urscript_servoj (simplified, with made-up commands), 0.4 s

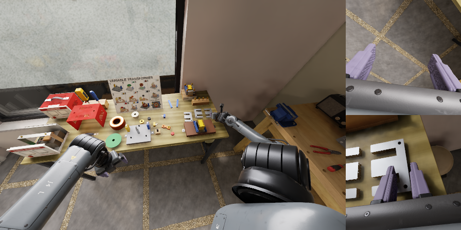R joints -39 36 36 80 -11 -25 -116, 236 -792 872, 43 -59 -68, -81 -58 0, 26. L joints 97 -5 -119 67 -65 18 -35, 533 -39 1030, 1 -1 -100, -33 -94 1, 94. Torso joints 545. Base. Head -58 52. Camera 200 -64 1671, 33 -52 -79, -85 -53 0
right: servoj([-0.6795, 0.6262, 0.6264, 1.4047, -0.1978, -0.4278, -2.0308])
right: rq_move(183)
left: servoj([1.7000, -0.0949, -2.0718, 1.1616, -1.1283, 0.3146, -0.6088])
left: rq_move(0)
set_torso([0.545])
set_base([0.000, 0.000, 0.0000])
set_head([-1.0138, 0.9068])

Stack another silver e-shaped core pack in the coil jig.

right: rq_move(254)
set_base([0.000, 0.000, 0.0004])
